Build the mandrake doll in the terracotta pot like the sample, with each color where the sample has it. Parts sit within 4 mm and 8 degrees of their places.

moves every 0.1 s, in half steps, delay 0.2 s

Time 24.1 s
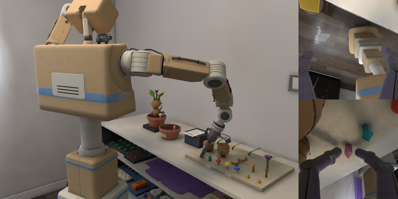C513 R567637543462591516461500408024t500480646i500520647e565533501 L426521649500600500587500450126t500575646i500426647e390460606

R496500498
Rt500506500i500495500
Rt500506500i500495500
R497496500t500506500i500495500
Rt500503499i500497499
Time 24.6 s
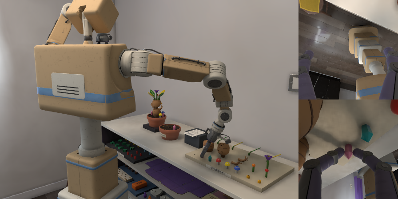C513 R567637543462591516461500408014t500485646i500516647e565533501 L426521649500600500587500450126t500575646i500426647e390460606

Rt500507496i500489495
Rt500511494i500482492
R497490500t500513494i500481491
R497482500t500513494i500481491
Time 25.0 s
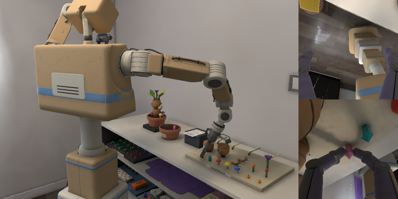C513 R567637543462591516461500408010t500488646i500514646e565533501 L426521649500600500587500450126t500575646i500426647e390460606

R497468500
R496452501i500481492
R493426507499502498500
R485406520499508498500
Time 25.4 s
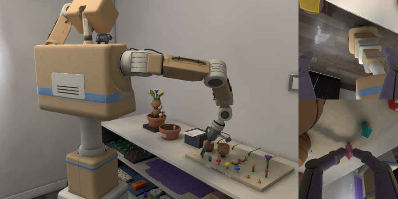C513 R567633543463591516461500408008t500488646i500514646e566530498 L426521649500600500587500450126t500575646i500426647e390460606

R470410548496522498500
R457428577495534496500
R443454604494544495500
R437474618495550496500
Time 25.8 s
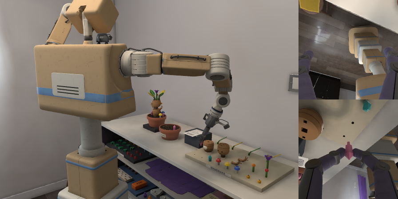C513 R563616550466592519451500413008t500488646i500514646e566523494 L426521648500600500587500450126t500575646i500426647e390460606

R433486623498554497500
R433490621499556496500e494502588
R434492618500556497500
R435490619503556498500
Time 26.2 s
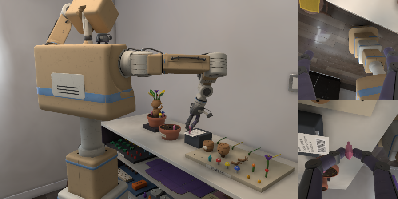C513 R551612575478594526423499436008t500488646i500514646e565524509 L426521649500600500587500450126t500575646i500426647e390461605

R435490622504556499500
R435492622507554500500
R433492621508554501500
R435492617508554501500
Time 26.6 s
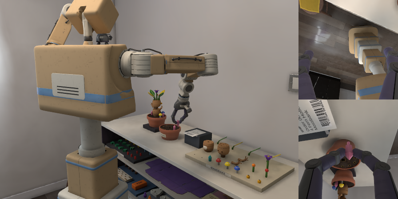C513 R540610598489594532406501466008t500488646i500514646e561525526 L426521649500600500587500450126t500575646i500426647e390461605

R438498613508546501500e419514604
R446510600508534501500e415516592
R464532567507520500500
R481548538
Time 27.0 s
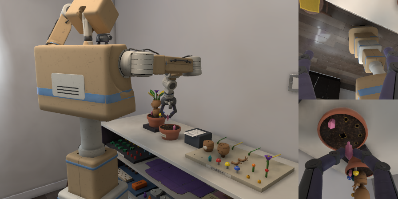C513 R526610624501592539400500502008t500488646i500514646e547528549 L426521649500600500587500450126t500575646i500426647e390461605

R495546513502502499500
R503532500
R504516495
hold
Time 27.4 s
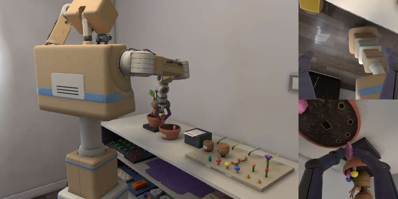C513 R521618634505591541401500511008t500488646i500514646e537534558 L426521649500600500587500450126t500575646i500426647e390461605

hold
hold
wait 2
R501498494
hold
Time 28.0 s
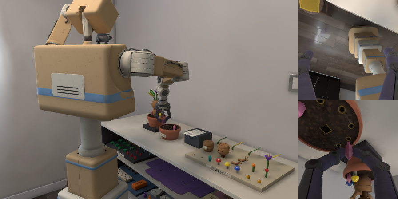C513 R521621634505591541401500511008t500488646i500514646e537535558 L426521649500600500587500450126t500575646i500426647e390461605

hold
hold
R500498497500500503500
R500504497499500506500
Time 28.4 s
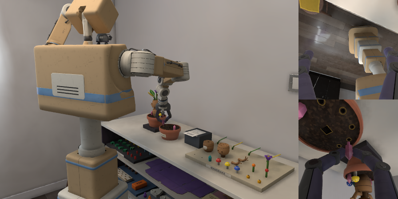C513 R522621633505591541401500511008t500488646i500514646e537535557 L426521649500600500587500450126t500575646i500426647e390461605

R500506497500498507500
R500506497
R499502498
R498502497
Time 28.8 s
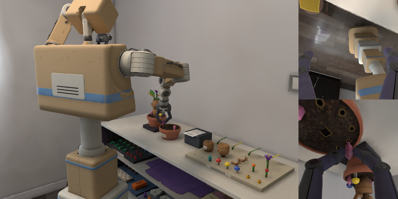C513 R522622633501591541401497510008t500488646i500514646e537536557 L426521649500600500587500450126t500575646i500426647e390461605

R498500497
R499500498
R499502498
R499504496
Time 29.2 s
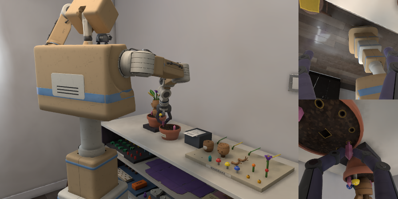C513 R522623633501591541401496510008t500488646i500514646e537537557 L426521649500600500587500450126t500575646i500426647e390461605

R499506496
R499508498
R499508498
hold
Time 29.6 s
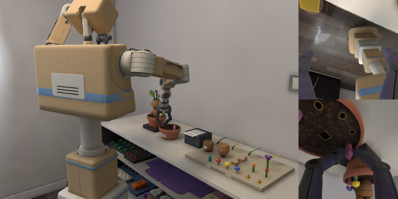C513 R522625633501591541401496510008t500488646i500514646e537538557 L426521649500600500587500450126t500575646i500426647e390461605

hold
Rt500512495i500482492
Rt500506498i500491497
Rt500499500i500500501
